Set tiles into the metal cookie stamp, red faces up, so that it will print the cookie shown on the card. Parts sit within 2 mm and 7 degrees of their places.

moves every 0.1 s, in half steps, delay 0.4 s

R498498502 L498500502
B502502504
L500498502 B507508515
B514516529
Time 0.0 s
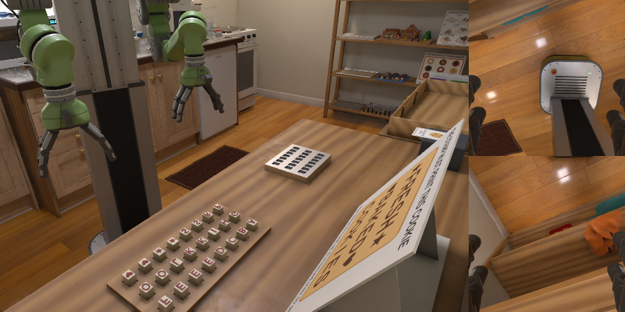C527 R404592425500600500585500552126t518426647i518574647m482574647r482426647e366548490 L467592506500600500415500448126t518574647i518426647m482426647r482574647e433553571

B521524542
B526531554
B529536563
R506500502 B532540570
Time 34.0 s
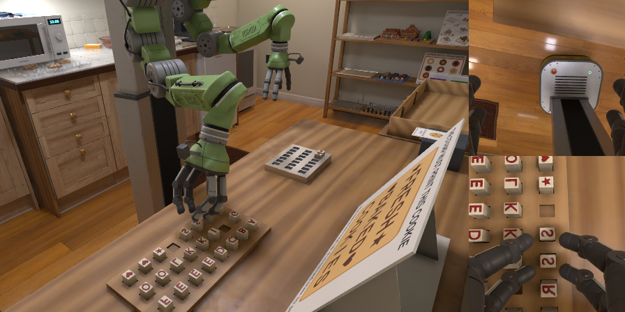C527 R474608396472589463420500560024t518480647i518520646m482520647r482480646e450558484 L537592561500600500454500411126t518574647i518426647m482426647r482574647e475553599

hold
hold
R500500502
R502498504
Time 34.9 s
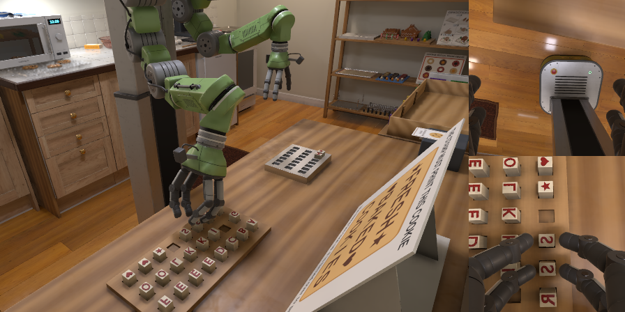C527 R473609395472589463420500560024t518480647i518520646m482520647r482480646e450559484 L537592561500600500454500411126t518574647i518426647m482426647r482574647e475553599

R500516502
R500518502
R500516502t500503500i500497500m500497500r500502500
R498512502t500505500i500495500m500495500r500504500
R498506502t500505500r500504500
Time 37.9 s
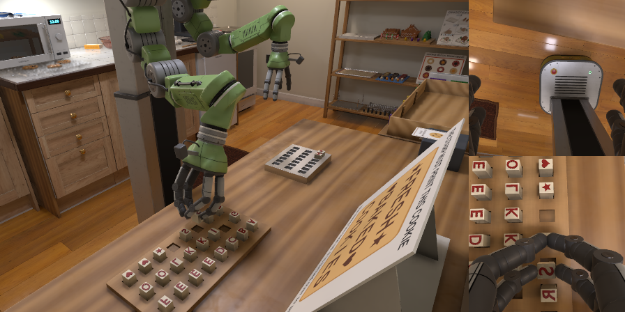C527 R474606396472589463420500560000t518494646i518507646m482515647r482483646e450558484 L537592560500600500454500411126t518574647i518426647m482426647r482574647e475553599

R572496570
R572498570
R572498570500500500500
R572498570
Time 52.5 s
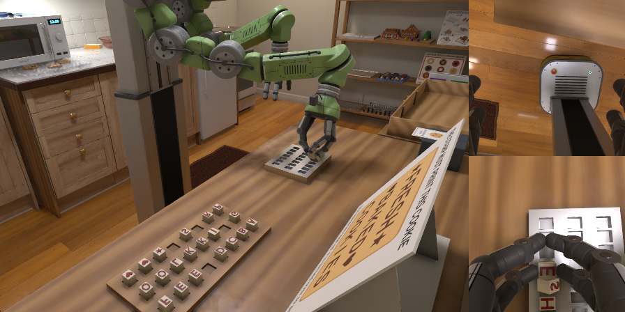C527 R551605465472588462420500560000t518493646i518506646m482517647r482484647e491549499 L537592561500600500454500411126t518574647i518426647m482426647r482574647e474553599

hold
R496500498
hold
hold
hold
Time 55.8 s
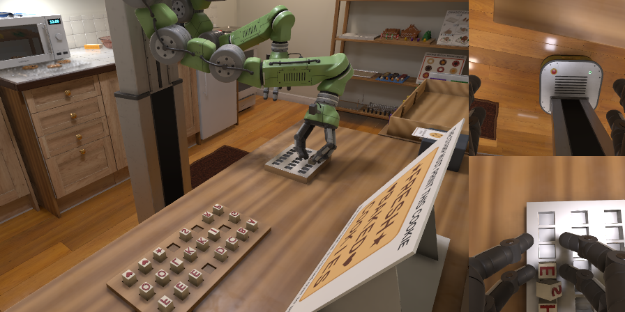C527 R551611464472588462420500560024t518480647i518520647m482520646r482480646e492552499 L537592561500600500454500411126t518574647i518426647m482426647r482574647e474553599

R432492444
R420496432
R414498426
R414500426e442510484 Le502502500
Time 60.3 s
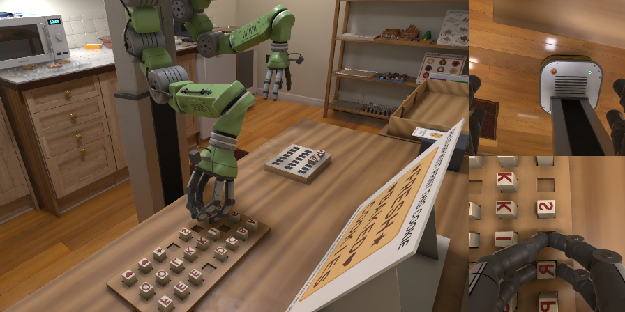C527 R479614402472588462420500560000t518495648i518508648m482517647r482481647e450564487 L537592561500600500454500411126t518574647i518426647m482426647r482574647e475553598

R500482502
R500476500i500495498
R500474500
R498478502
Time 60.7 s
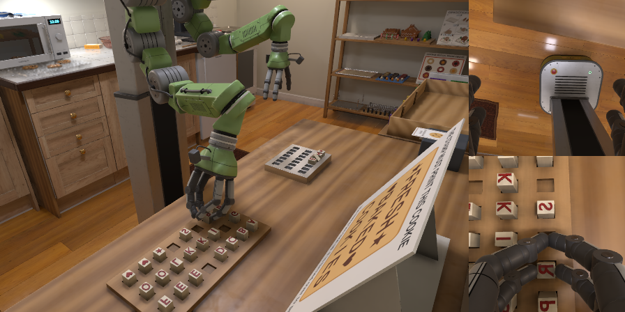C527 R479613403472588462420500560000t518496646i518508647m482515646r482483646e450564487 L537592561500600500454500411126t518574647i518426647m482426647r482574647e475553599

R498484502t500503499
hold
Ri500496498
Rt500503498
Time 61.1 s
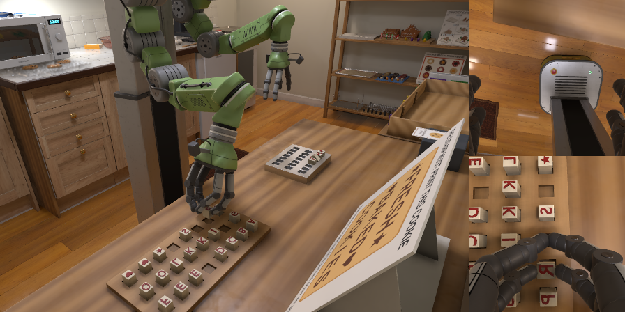C527 R479609403472588462420500560000t518496646i518508647m482515646r482483646e450563487 L537592561500600500454500411126t518574647i518426647m482426647r482574647e475553599

R500498502
R504490504
R510482510
R522480524
R538482538
R558488552
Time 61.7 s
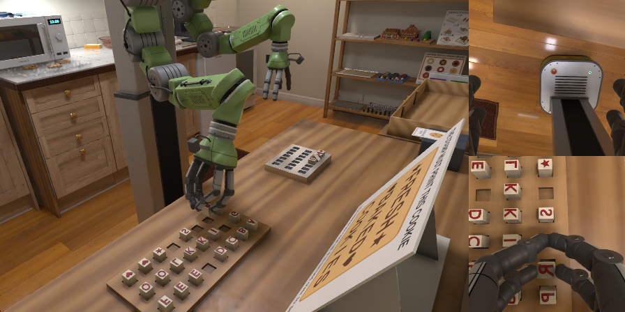C527 R479607403472588462420500560000t518495646i518508646m482515646r482483646e450562487 L537592561500600500454500411126t518574647i518426647m482426647r482574647e475553598

R572492564
R578496570
R578498570
R578498570
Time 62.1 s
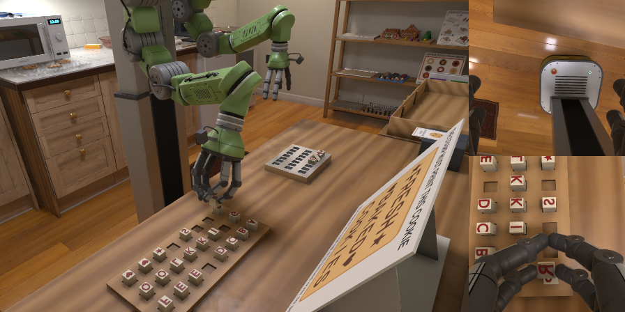C527 R484604407472588462420501560000t518495646i518508646m482515646r482483646e451561488 L537592561500600500454500411126t518574647i518426647m482426647r482574647e475553598

R578498570
R578500568
R578500568i500497498
R578498570t500502498
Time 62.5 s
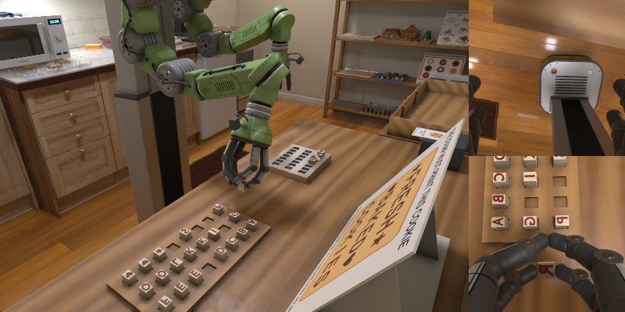C527 R501603421472588462420500560000t518495646i518508646m482515646r482483646e457559491 L537592561500600500454500411126t518574647i518426647m482426647r482574647e475553598

R578498570
R576498568t500502499
R576500568
R568504562
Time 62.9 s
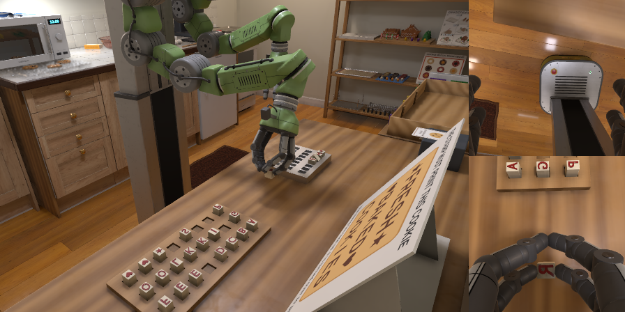C527 R519603436472588462420500560000t518495646i518508646m482515646r482483646e467557492 L537592561500600500454500411126t518574647i518426647m482426647r482574647e475553599

R560506554
R544508540
R528510526
R512506512
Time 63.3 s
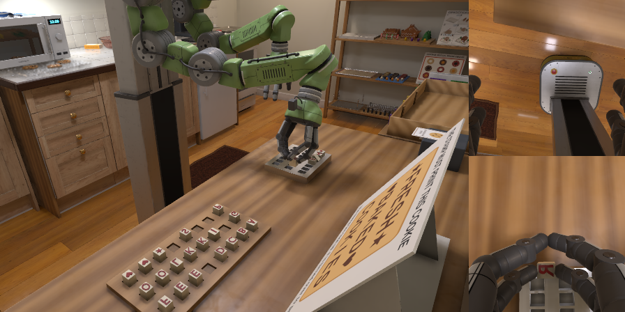C527 R536603451471588462420500560000t518495646i518508646m482515646r482483646e480553495 L537592561500600500454500411126t518574647i518426647m482426647r482574647e475553599

hold
hold
hold
hold
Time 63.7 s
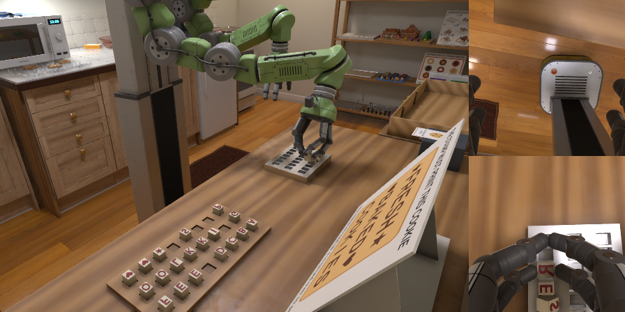C527 R547605460471588462420500560000t518495646i518508646m482515646r482483646e489550498 L537592561500600500453500411126t518574647i518426647m482426647r482574647e475553599

hold
R496500498
hold
hold
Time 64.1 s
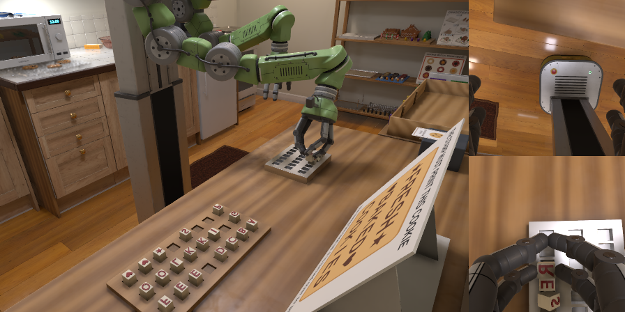C527 R547605460472588462420500560000t518495646i518508646m482515646r482483646e489550498 L537592561500600500454500411126t518574647i518426647m482426647r482574647e474553599

hold
R498504502
R498510502
R498516502
R498518502
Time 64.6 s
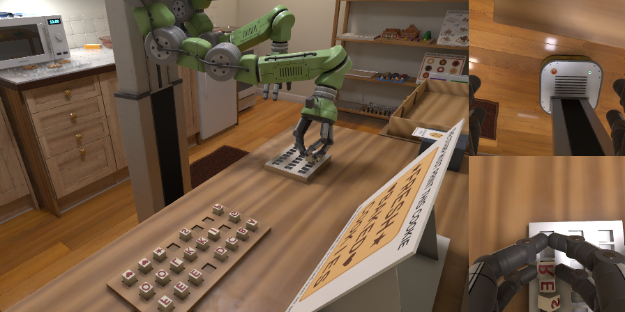C527 R547605460472588462420500560000t518495646i518508646m482515646r482483646e489550498 L537592561500600500454500411126t518574647i518426647m482426647r482574647e475553599

R498516500500500500500
R498514500
R498512500
R498510500
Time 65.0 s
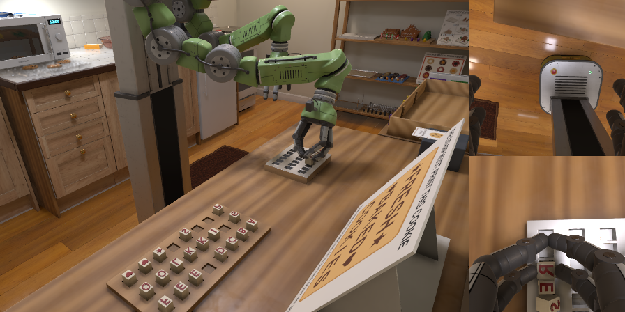C527 R547608460472588462420500560000t518495646i518508646m482515646r482483646e489551498 L537592561500600500454500411126t518574647i518426647m482426647r482574647e475553599

hold
hold
hold
hold
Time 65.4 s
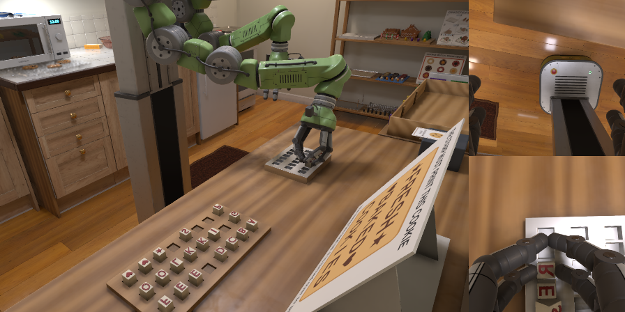C527 R547611460472588462420500560000t518495646i518508646m482515646r482483646e489553498 L537592561500600500454500411126t518574647i518426647m482426647r482574647e475553599

Rt500499500i500500499m500496499r500504499
Rt500491501i500507501m500501500r500501500
Rt500484501i500513501m500504500r500498500
Rt500485500m500505500r500498500
Rt500491500m500504500r500497500
Rt500497500m500502500r500498500
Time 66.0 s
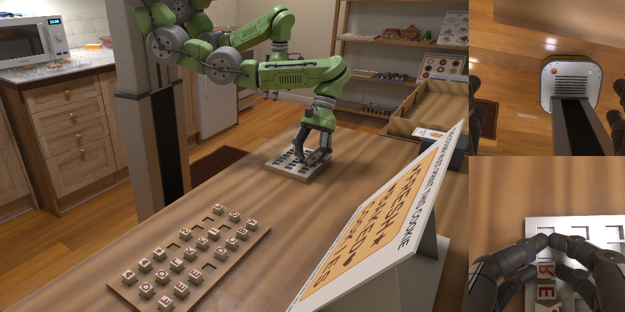C527 R547612460472588462420500560000t518494646i518509646m482515647r482482646e489553498 L537592561500600500454500411126t518574647i518426647m482426647r482574647e475553599

Ri500501500r500499500
Rt500501500
hold
Ri500499500
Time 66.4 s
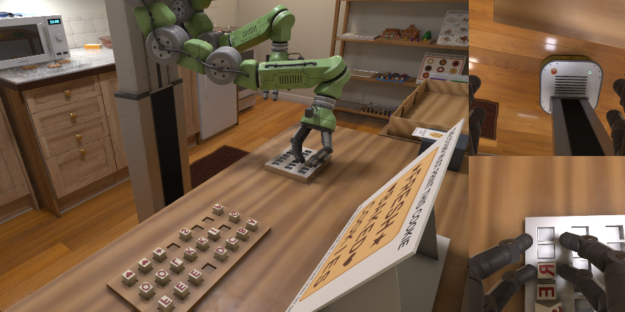C527 R547612460472588462420500560026t518479647i518521647m482520647r482480647e489553498 L537592561500600500454500411126t518574647i518426647m482426647r482574647e475553599

Rt500501500
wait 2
R498492500
R498482500
R494474496
R490470490
R480472474
R466480454
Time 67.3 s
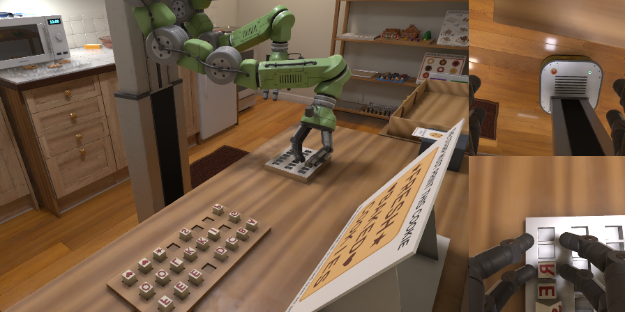C527 R547611460472588462420500560024t518480647i518520647m482520647r482480647e489553498 L537592561500600500454500411126t518574647i518426647m482426647r482574647e475553599

R452488434
R442494418
R436498410
R436500410
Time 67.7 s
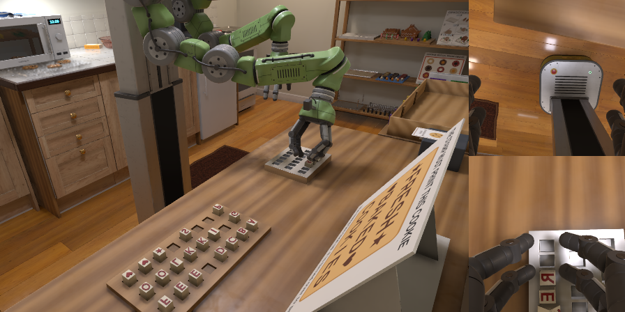C527 R544605456472588462420500560024t518480647i518520647m482520647r482480647e487551497 L537592561500600500454500411126t518574647i518426647m482426647r482574647e475553599

R436500412
R436498412
R436500412
R438498412
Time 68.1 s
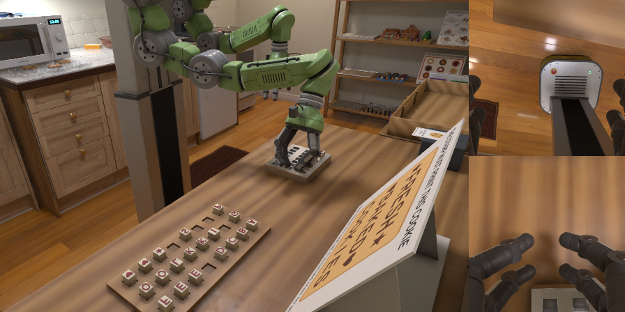C527 R532604438472589463420500560024t518480647i518520647m482520647r482480647e479554491 L537592561500600500454500411126t518574647i518426647m482426647r482574647e475553599

R438500412
R436498412
R436498412
R438498412
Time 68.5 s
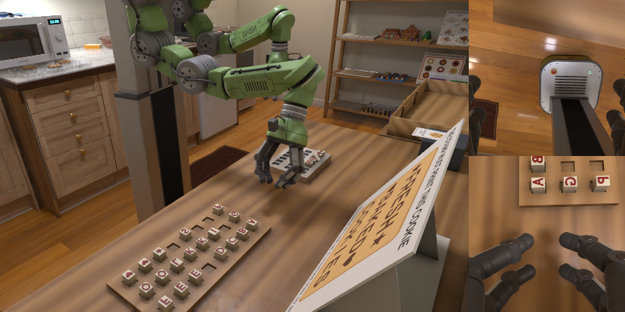C527 R518605419472589463420500560024t518480647i518520647m482520647r482480647e472556485 L537592561500600500454500411126t518574647i518426647m482426647r482574647e475553599

R438498412
R436496412
R436498412
R438498412
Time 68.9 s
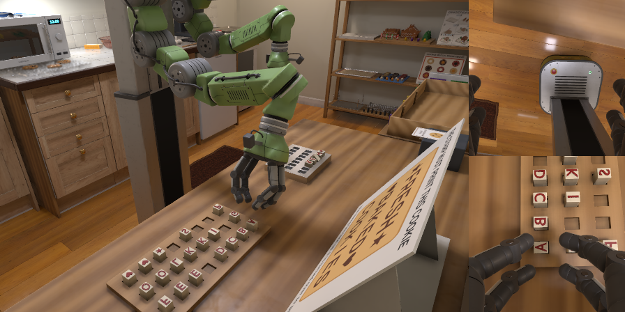C527 R504605399472589463420500560024t518480647i518520647m482520647r482480647e467557477 L537592561500600500454500411126t518574647i518426647m482426647r482574647e475553599

R438498412
R438498414
R438500414
R438502414
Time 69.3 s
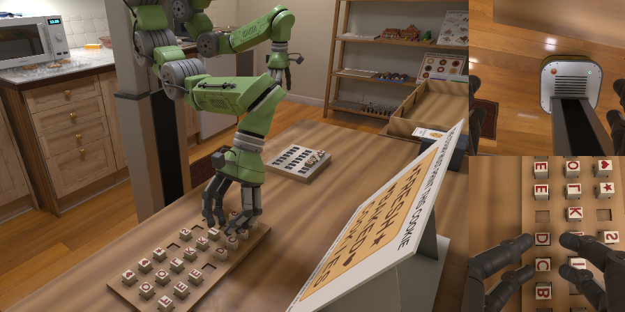C527 R490605380472589463420500560024t518480647i518520647m482520647r482480647e464555467 L537592561500600500454500411126t518574647i518426647m482426647r482574647e475553599

R444506420
R450510430
R462512448
R476510466
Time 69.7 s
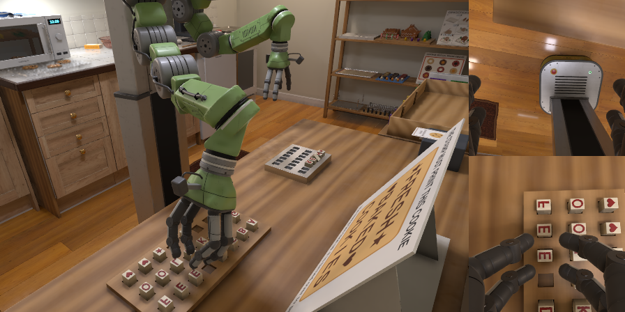C527 R476605360471589463420499560024t518480647i518520647m482520647r482480647e461550455 L537592560500600500454500411126t518574647i518426647m482426647r482574647e475553599

R488504484
hold
hold
hold
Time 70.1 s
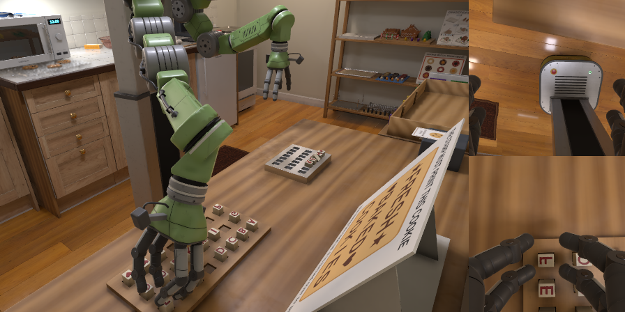C527 R466608346471589463420499560024t518480647i518520647m482520647r482480647e458542442 L537592560500600500454500411126t518574647i518426647m482426647r482574647e475553599

hold
hold
hold
R502498504
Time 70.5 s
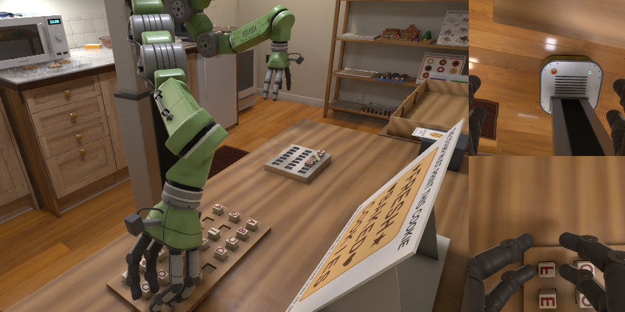C527 R465609345472588463420500560024t518480647i518520647m482520647r482480647e458541440 L537592561500600500454500411126t518574647i518426647m482426647r482574647e475553599

hold
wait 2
R498504504
R498514506
R498518506
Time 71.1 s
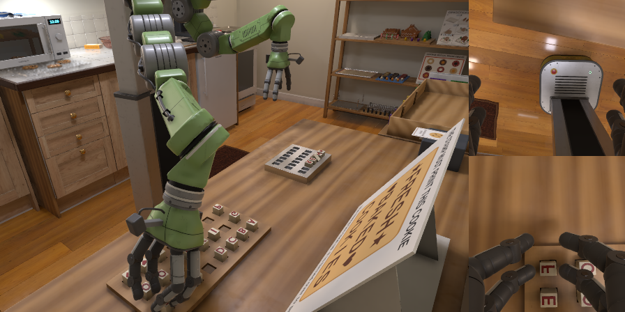C527 R466609345472588463420500560024t518480647i518520647m482520647r482480647e458541440 L537592560500600500454500411126t518574647i518426647m482426647r482574647e475553599

R500514504t500503500i500497500m500497500r500503500
R500510502t500505500i500495500m500495500r500505500
R500504502t500505500i500495500m500495500r500505500
Rt500505500i500495500m500495500r500505500
Rt500505500i500495500m500499500r500501500
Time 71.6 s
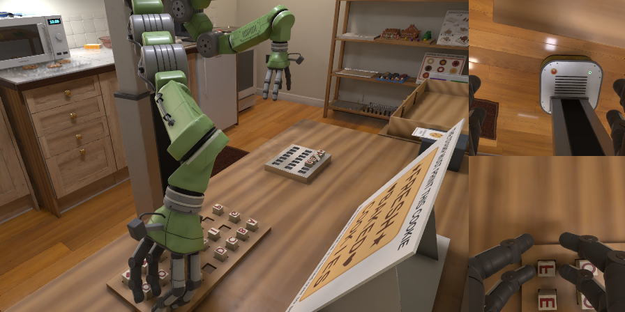C527 R465612345472588463420500560024t518480647i518520647m482520647r482480647e458541440 L537592560500600500454500411126t518574647i518426647m482426647r482574647e475553599

Rt500505500i500495500
Rt500505500i500495500m500500499r500500499
Rt500505500i500495500
Rt500505500i500495500
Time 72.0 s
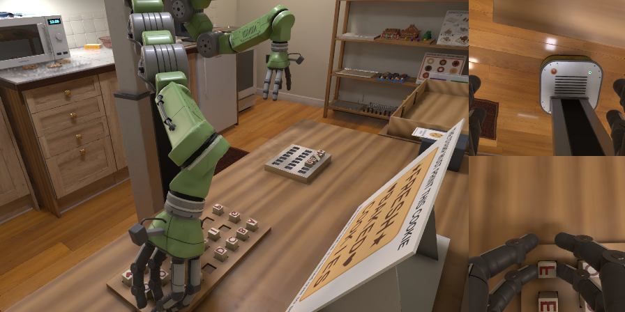C527 R466613345472588463420500560014t518486647i518515647m482517647r482483647e458541440 L537592560500600500454500411126t518574647i518426647m482426647r482574647e475553599

Rt500504500i500494500
Rt500502499i500496498m500495499r500505499
Rt500505497i500491495m500489497r500511497
Rt500502498i500496497m500495498r500506498
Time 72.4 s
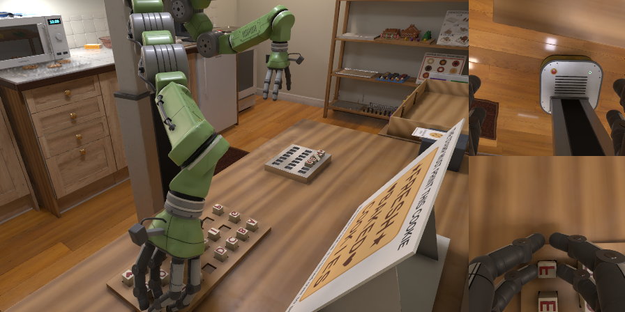C527 R466614345472588463420500560002t518492647i518510647m482517647r482483647e458541440 L537592560500600500454500411126t518574647i518426647m482426647r482574647e475553599

R498494502i500497498
R498488502
R498480504
R500474504m500495499r500504499
R500474504
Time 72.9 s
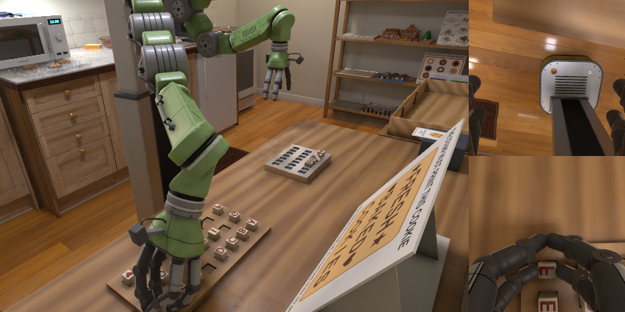C527 R466614345472588463420500560000t518494646i518506646m482516646r482484646e458541440 L537592560500600500454500411126t518574647i518426647m482426647r482574647e475553599

R500476502
R498484502
hold
R498498504
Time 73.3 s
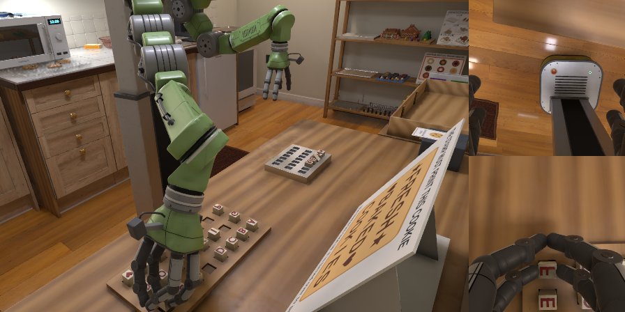C527 R465610345472588463420500560000t518494646i518507646m482517646r482484646e458542441 L537592560500600500454500411126t518574647i518426647m482426647r482574647e475553599

hold
hold
hold
hold
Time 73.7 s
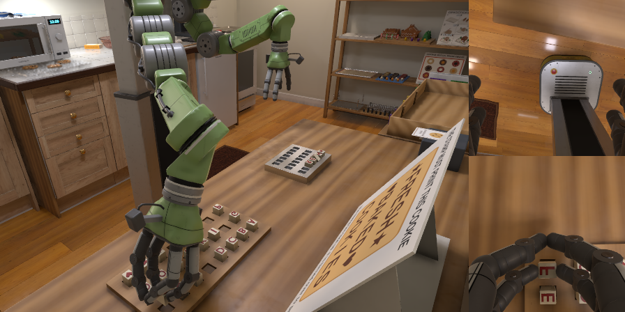C527 R465607345472588462420500560000t518494646i518507646m482516646r482484646e458541441 L537592560500600500454500411126t518574647i518426647m482426647r482574647e475553599

R498496504
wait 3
R502488508
R508480514
R518480530
R530482548
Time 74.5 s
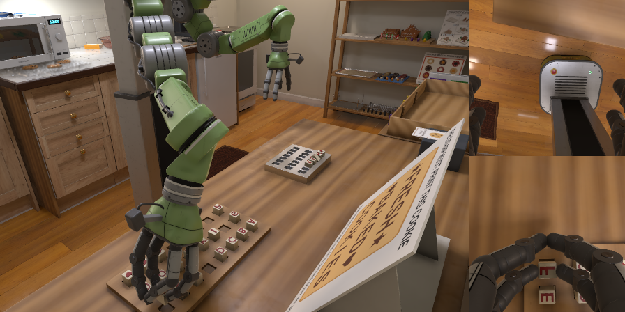C527 R465607345472588463420500560000t518494646i518507646m482516646r482484646e458541441 L537592560500600500454500411126t518574647i518426647m482426647r482574647e475553599

R544488568
R556492582
R560496590
R560498590
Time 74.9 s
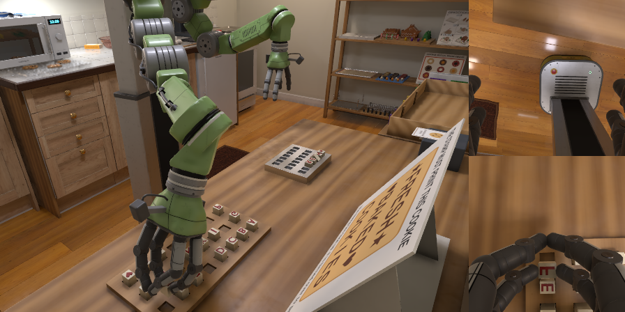C527 R468605348472588462420500560000t518494646i518507646m482516646r482484646e458543444 L537592560500600500454500411126t518574647i518426647m482426647r482574647e475553599

R558500590
R560500590
R560498588
R560498588
